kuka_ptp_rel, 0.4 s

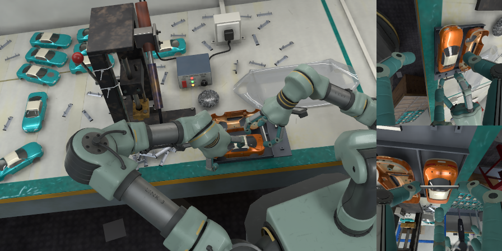R joints 55 25 -48 108 -147 112 69, 494 -29 85, 12 48 -87, -78 59 21, 60, tips 0 -41 146, 35 21 147, -28 16 145. L joints 120 38 -125 130 -116 53 96, 446 107 140, 29 -30 -91, 93 29 20, 87, tips 0 52 147, 45 -26 146, -45 -26 146. Torso joints 261. Base. Camera -247 322 1192, 61 -11 -79, -32 -94 -11

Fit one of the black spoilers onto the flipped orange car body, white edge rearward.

R: PTP_REL {A1 -0.54, A2 0.05, A3 -0.49, A4 -0.12, A5 -0.23, A6 -0.97, A7 2.46}
R: GRIP(45.2)
L: PTP_REL {A1 0.13, A2 0.01, A3 0.04, A4 0.01, A5 0.18, A6 0.04, A7 -0.10}
L: GRIP(87.8)
SET_torso({t1 -0.9})
